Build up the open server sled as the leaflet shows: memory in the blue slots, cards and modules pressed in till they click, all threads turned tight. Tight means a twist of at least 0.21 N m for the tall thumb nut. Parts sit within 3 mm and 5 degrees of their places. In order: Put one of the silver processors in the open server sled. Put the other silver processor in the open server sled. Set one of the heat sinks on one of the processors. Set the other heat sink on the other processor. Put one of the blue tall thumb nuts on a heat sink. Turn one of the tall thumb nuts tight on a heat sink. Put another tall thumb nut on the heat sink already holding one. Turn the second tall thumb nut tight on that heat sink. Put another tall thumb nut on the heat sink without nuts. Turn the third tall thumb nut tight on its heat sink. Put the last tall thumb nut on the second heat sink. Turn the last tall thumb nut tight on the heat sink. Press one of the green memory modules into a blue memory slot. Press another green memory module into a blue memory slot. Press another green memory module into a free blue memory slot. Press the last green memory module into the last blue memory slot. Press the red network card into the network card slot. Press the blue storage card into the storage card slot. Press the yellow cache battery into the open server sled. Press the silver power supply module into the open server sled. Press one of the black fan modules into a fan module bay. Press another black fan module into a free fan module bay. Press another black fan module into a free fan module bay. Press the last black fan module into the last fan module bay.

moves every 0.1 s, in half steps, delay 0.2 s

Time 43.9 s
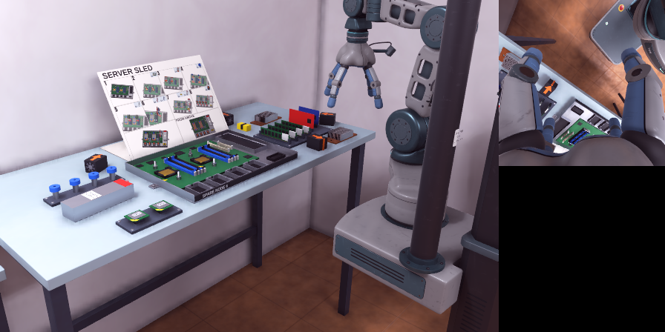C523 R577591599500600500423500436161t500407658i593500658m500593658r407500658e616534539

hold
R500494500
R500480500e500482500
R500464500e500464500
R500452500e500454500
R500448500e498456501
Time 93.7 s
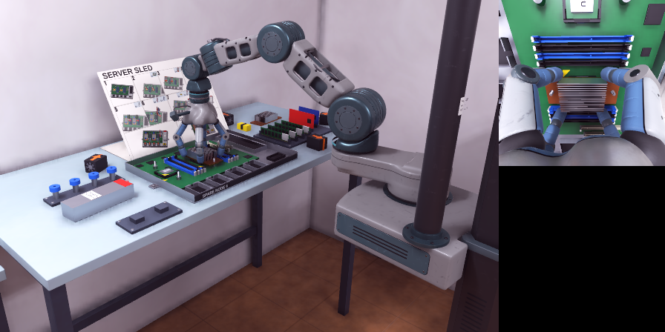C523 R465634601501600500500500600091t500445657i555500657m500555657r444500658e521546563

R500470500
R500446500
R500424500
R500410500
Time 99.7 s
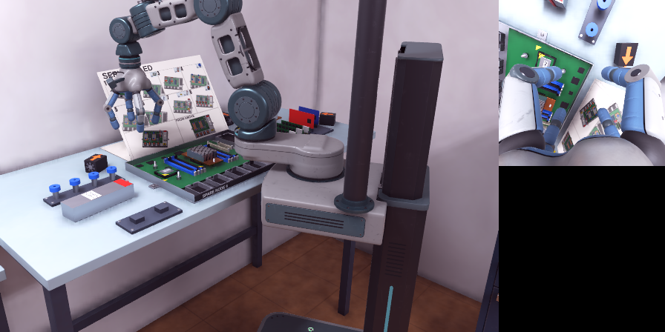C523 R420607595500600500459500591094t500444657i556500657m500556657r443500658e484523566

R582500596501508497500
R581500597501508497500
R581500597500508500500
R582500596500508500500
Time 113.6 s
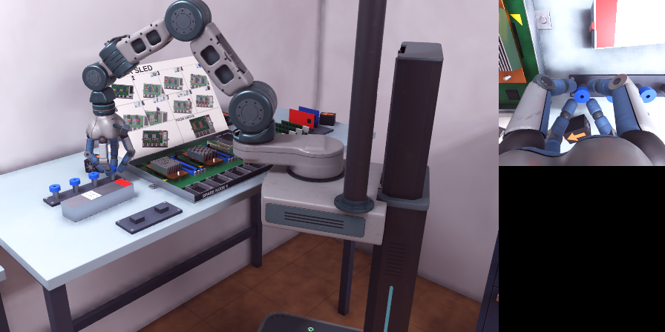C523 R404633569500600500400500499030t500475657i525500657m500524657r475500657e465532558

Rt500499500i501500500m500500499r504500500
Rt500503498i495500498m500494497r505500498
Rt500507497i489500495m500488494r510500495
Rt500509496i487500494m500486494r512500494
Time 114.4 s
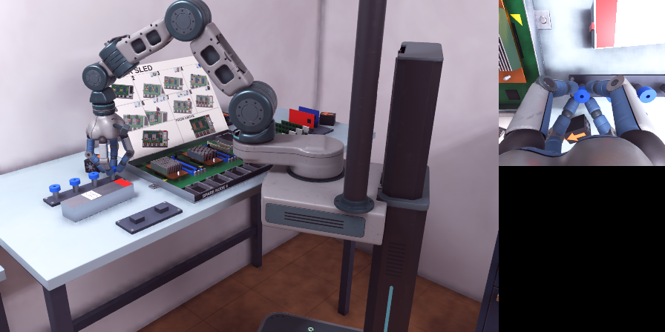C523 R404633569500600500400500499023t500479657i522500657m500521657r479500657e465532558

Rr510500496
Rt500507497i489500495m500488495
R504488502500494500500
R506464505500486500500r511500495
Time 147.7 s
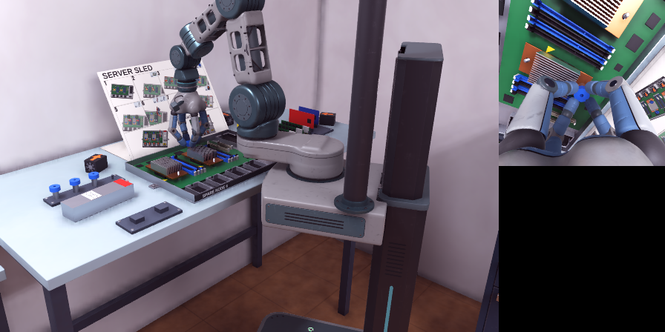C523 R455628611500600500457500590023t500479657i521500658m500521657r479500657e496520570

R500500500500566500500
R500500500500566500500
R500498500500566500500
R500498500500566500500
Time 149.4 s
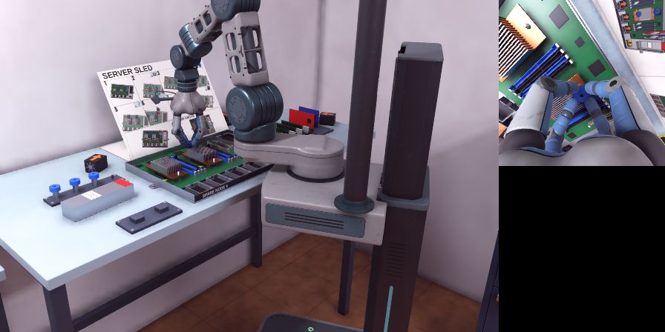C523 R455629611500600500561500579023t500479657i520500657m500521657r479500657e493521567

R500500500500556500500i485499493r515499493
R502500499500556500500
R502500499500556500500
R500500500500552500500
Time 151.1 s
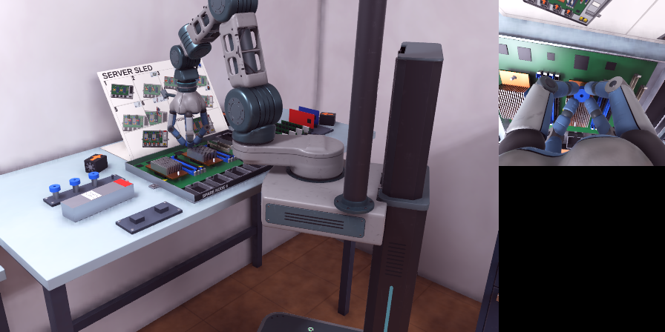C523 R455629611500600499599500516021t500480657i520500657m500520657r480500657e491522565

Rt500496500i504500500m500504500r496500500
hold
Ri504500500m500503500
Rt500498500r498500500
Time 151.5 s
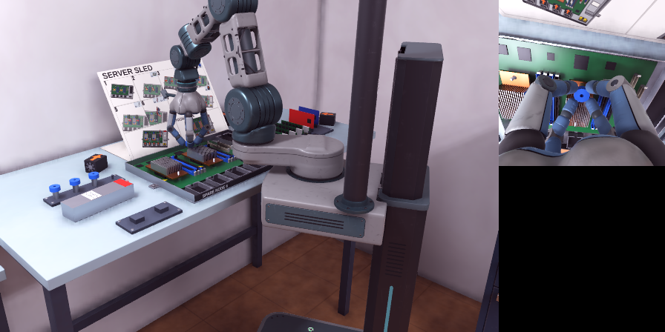C523 R455629611500600499599500515027t500477657i523500657m500523657r477500657e491522565

R500496500m500502500
R498476497501496502500
R493456493501486502500t500497500i502500500m500503500r497500500
R477450480500464500500i502500500
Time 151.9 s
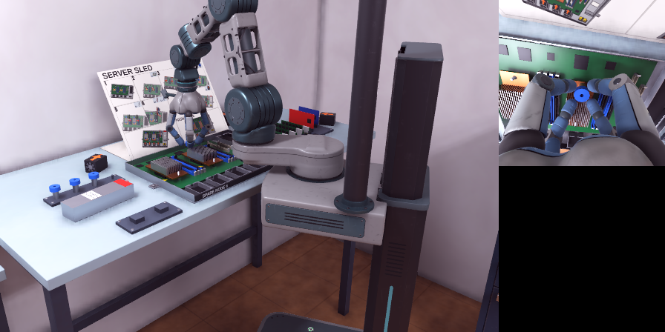C523 R455628611500600499599500515033t500474657i526500657m500526657r474500657e491522565

R459458465499442498500t500498501
R447472454500426500500
R443480452500420500500
R442488450500418500500
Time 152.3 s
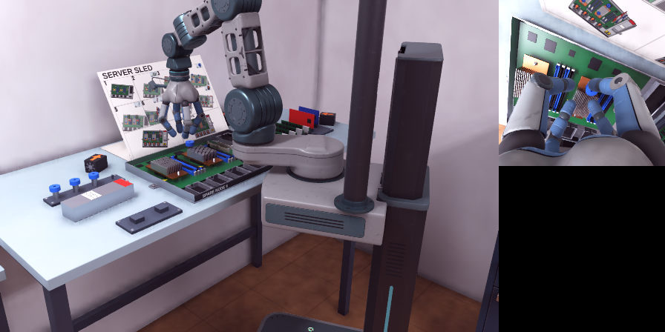C523 R449619606500600500590500544038t500471657i528500658m500528657r471500657e493520560

R439492450500416500500
R441496448500416500500
R441498448500418500500
R441498448498418501500
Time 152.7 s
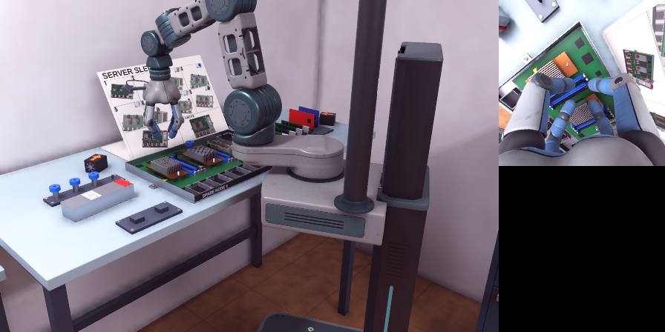C523 R436616595500600500549500587039t500471658i528500658m500529657r471500657e490520558

R441500448498418501500
R442500450500418500500
R442500450500418500500
R441500448499418503500
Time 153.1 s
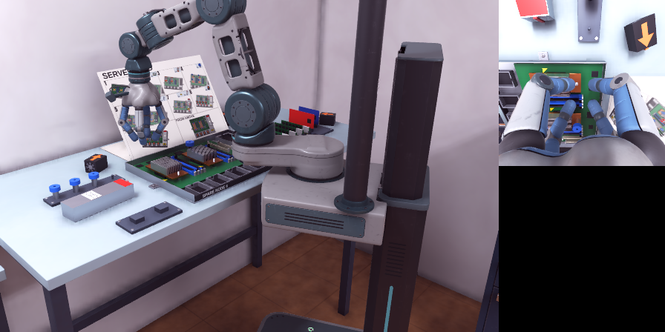C523 R424616584500600500491500600039t500471658i528500658m500529657r471500657e485522557

R441502448499418503500
R442504450500418500500
R442506450500416500500
R439512450498418501500
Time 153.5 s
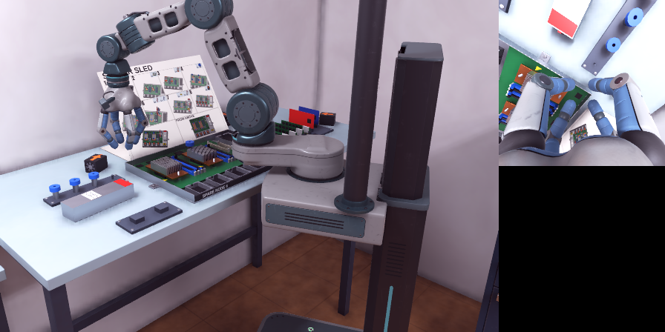C523 R412616574500600500437500577039t500471658i528500658m500529657r471500657e477524556

R442516450498420501500
R447526454501424502500
R453536459501432502500
R469542473498454501500
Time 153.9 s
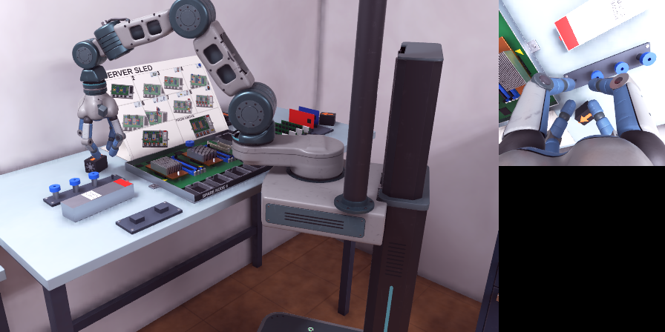C523 R399619564500600500404501529039t500471658i528500658m500529657r471500657e468529554

R485540488498474501500
R496526498
hold
hold
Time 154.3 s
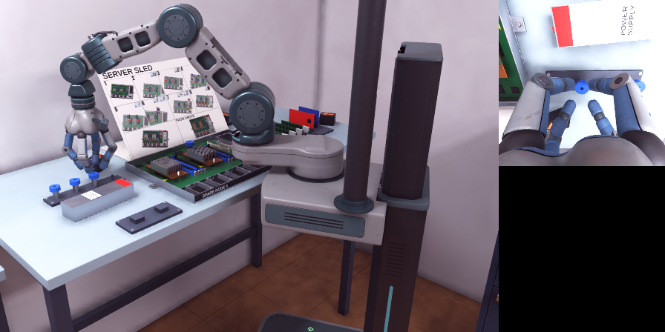C523 R394627559500600500400500499039t500471658i528500658m500529657r471500657e460535553

hold
R500498500500500500500
hold
R500500500
R501508502
R501520502
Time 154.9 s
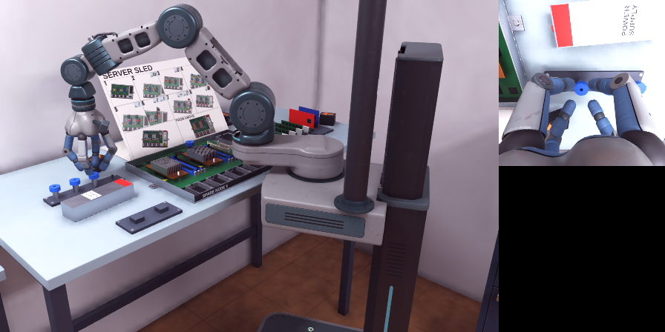C523 R394628559500600500400500499039t500471658i528500658m500529657r471500657e460535553

R500526500
R500524500
R500518500
R501510502
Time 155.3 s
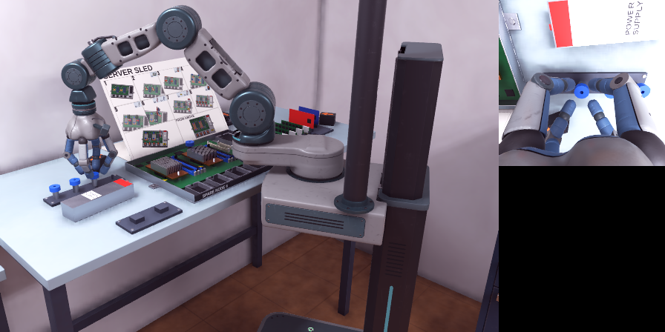C523 R394631559500600500400500499039t500471658i528500658m500529657r471500657e459536553

R501504502
hold
hold
Rt500506500i495500500m500495500r504500500
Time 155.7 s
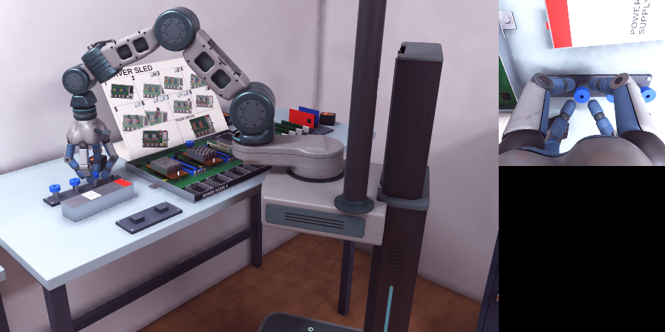C523 R394634559500600500400500499039t500471658i528500658m500529657r471500657e458537553

hold
Rt500506500i495500500
Rt500506500i495500500m500495500r504500500
Rt500506500i495500500m500495500r504500500
Rt500501499i495500500m500495500r504500500
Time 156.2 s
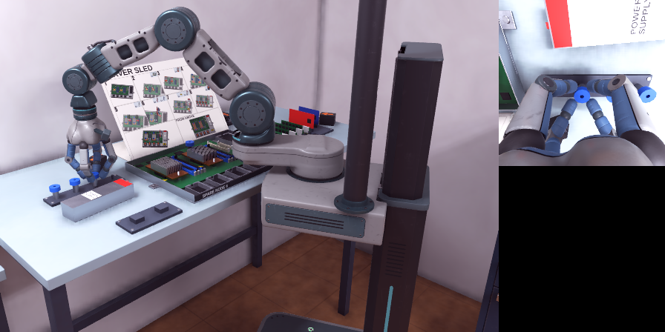C523 R394634559500600500400500499029t500477658i524500658m500524657r475500657e458537553

Rt500500499i500500499m500501500r504500501
Rt500505498i495500498m500495498r502500499
Rt500510497i490500495m500490495r508500496
Rt500512495i485500493m500485493r512500493
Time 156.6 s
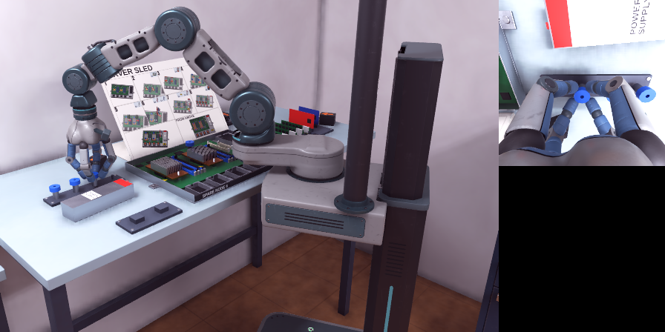C523 R394633559500600500400500499026t500478658i522500658m500523658r478500658e458537553

Rt500509496i488500494m500487494r510500495
Ri488500495
hold
hold
R504476502501492502500
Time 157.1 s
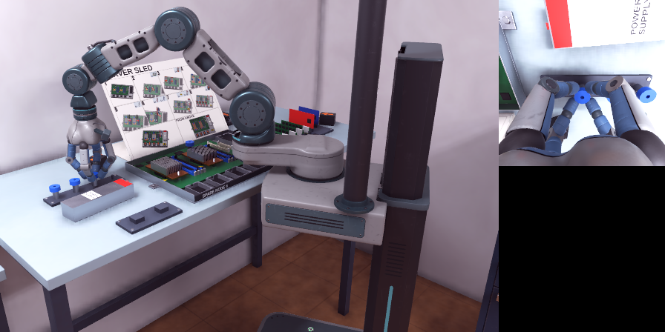C523 R394634559500600500400500499023t500481658i521500657m500522658r479500657e458537553

R511454505501484502500
R535442515500470500500
R557448524499454498500
R573458530500442500500
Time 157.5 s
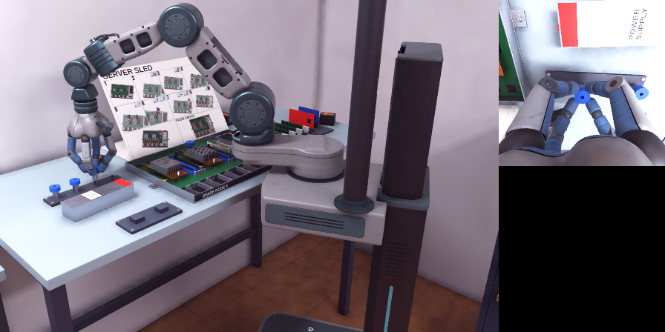C523 R395627559499600500400499491023t500481658i521500658m500522658r479500657e461534553

R583472533502436499500t500510496i486500494m500485493r511500495
R587484535501434497500t500511495i485500493m500483492r513500494
R587490535501434497500i484500492r514500493
R588494537499434498500
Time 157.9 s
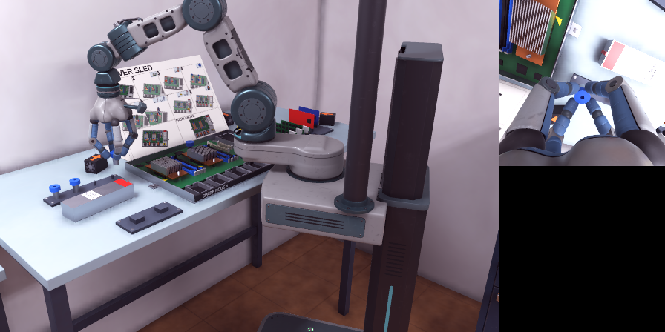C523 R411620566499600500413499451023t500481658i520500658m500522658r479500657e475526557

R587498535500432500500
R587500535502432499500
R587500535501432497500
R587500535501432497500
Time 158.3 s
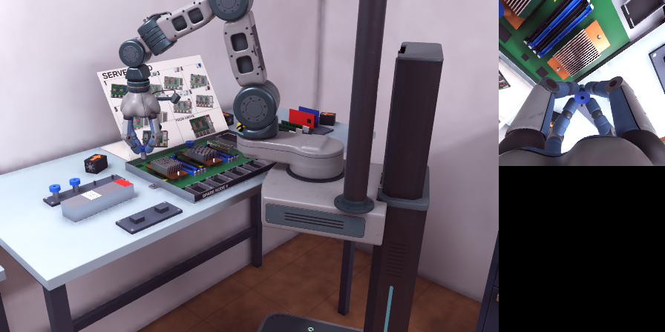C523 R429619573499600500445499416023t500481658i520500657m500523658r479500657e491520562

R586500538499432498500
R588500537500434500500
R587502535502434499500
R587504535502432499500
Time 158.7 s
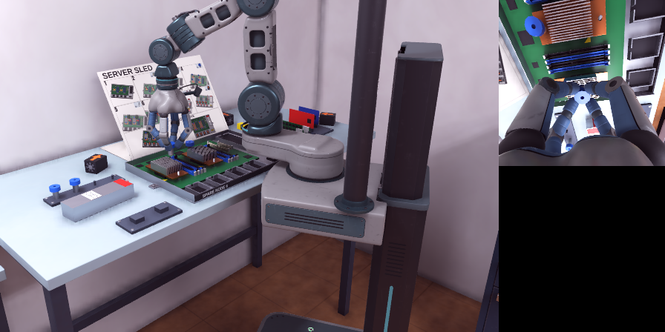C523 R447619580499600500491500400023t500481658i520500657m500523658r479500657e507519566

R584508535501432497500
R581512534499438498500
R572518531499444498500e558500536
R551526521500460500500i485501493r514501493e535496548
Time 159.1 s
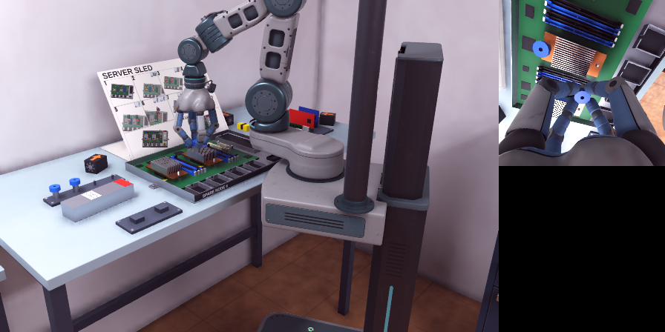C523 R465620588499600500538500408023t500481658i520500657m500523658r479500657e524519570

R530530511500476500500e509494545
R509522503i485501493r514501493e498496526
Ri485501493r514501493
R500500500500500500500i485501493r514501493
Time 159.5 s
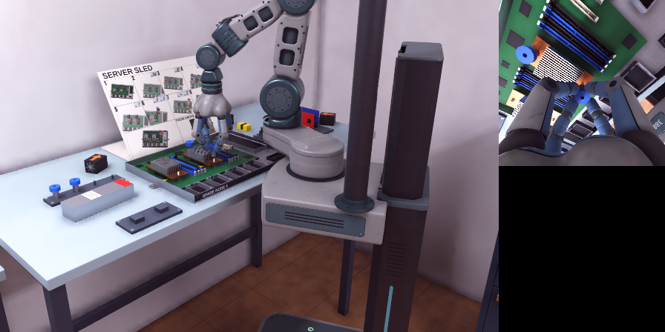C523 R475626591500600500560500420023t500481658i520500657m500523658r479500657e533519577

Rt500510496i485501493r514501493
Rt500508497i488502494m500485493r512502494
R500502500t500506497i490502495m500487494r510502495
R501506502t500506497i490502495r510502495
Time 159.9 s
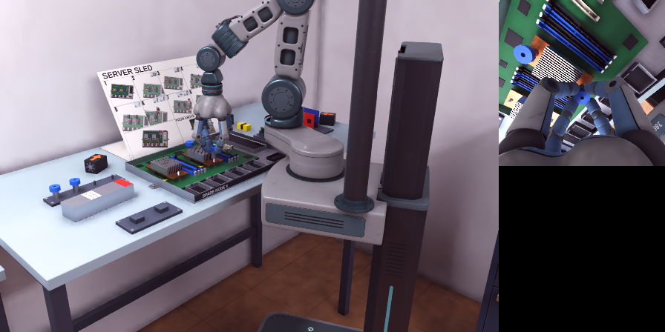C523 R475626591499600500561500420022t500482657i519500657m500523658r479500657e532519579

R501510502501500497500i490502495m500486493r510502495
R500510500i490502495r511502495e490498510
R497510499i490502496r511502496e493498512
R500508500i490502496r511502496e495500511
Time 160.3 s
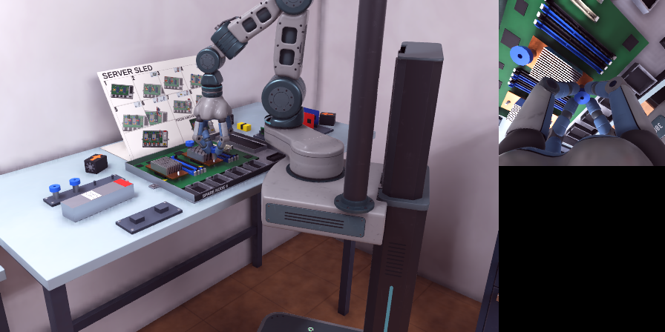C523 R475628591501600500561500420023t500481657i520500657m500523658r478500657e531518579

R500508500t500506498i490502496r511502495e497500507
Rt500507497i489502494m500485493r511502494e498500504
R500500500t500509497i487502494m500484493r513502494
Rt500509496i486502493m500483492r514502493
